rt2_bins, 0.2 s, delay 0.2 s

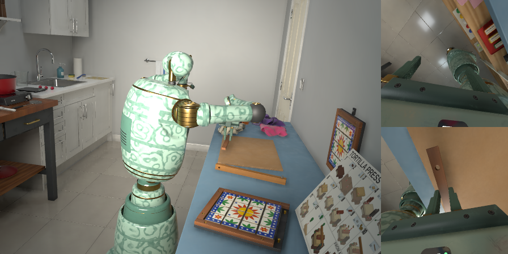R 452 -32 64, 1 1 -100, 76 -65 0, 21. L 320 340 166, 0 0 -100, 0 -100 0, 110. Base. Camera -495 -1415 569, 44 86 -26, 90 -44 7

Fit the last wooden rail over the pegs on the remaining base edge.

0 124 105 133 127 129 99 230 128 128 128 128 128 128 0 128 128 128
